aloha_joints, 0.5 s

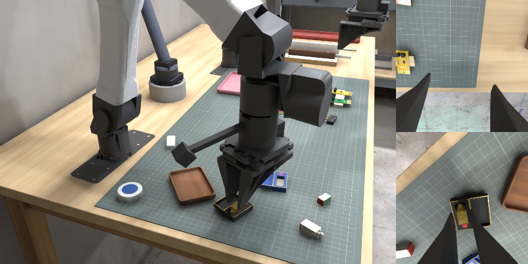R joints -4 12 112 56 90 -73, 354 -363 31, 0 0 -100, -94 35 0, 20. L joints 2 25 74 81 92 -2, 397 297 119, -1 4 -100, 7 100 4, 75. Camera 526 -795 414, -42 77 -49, 88 47 -2
[0.034, 0.436, 1.296, 1.420, 1.614, -0.033, 1.00, -0.070, 0.203, 1.958, 0.980, 1.572, -1.280, 0.27]

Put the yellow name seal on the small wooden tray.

[0.034, 0.436, 1.296, 1.420, 1.614, -0.033, 1.00, -0.069, 0.212, 1.980, 0.948, 1.572, -1.279, 0.28]
